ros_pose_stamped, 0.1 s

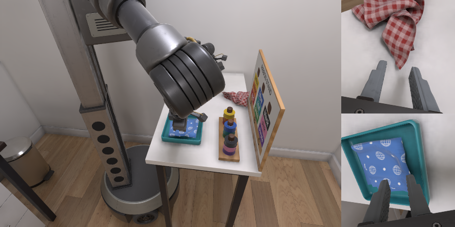R 260 -287 876, 15 38 -91, -34 -84 -41, 24. L 553 24 835, 28 -50 -82, -87 -49 0, 34. Base. Camera 122 -893 1451, 11 77 -63, 98 -19 -6
right_pose: {position: {x: 0.2595, y: -0.2874, z: 0.8763}, orientation: {x: -0.960, y: 0.186, z: -0.038, w: 0.208}}
right_gripper: {position: 0.0244}
left_pose: {position: {x: 0.5535, y: 0.0244, z: 0.8346}, orientation: {x: 0.823, y: -0.483, z: 0.259, w: 0.152}}
left_gripper: {position: 0.0338}
base: {forward: 0.0000, left: 0.0000, turn_left: 0.000}

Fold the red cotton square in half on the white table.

right_pose: {position: {x: 0.2593, y: -0.2876, z: 0.8762}, orientation: {x: -0.960, y: 0.186, z: -0.038, w: 0.208}}
left_pose: {position: {x: 0.5544, y: 0.0212, z: 0.8294}, orientation: {x: 0.823, y: -0.483, z: 0.259, w: 0.152}}
